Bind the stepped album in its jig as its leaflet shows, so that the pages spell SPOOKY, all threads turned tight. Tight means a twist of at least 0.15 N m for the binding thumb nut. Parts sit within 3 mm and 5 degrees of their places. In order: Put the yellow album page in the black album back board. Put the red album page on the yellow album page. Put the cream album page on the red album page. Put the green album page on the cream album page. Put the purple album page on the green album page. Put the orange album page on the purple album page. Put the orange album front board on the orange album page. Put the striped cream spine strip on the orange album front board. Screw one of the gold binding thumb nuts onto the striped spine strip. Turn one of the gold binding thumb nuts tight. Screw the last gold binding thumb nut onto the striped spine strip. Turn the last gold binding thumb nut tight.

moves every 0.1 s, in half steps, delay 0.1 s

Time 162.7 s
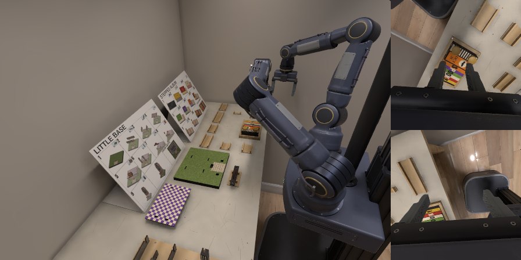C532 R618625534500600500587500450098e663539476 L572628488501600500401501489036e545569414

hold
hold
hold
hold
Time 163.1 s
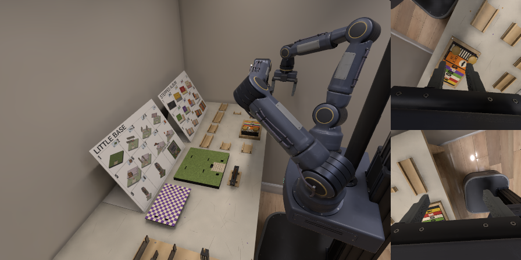C532 R618625534500600500587500450098e663539476 L572628488501600500401501489036e545569414

done
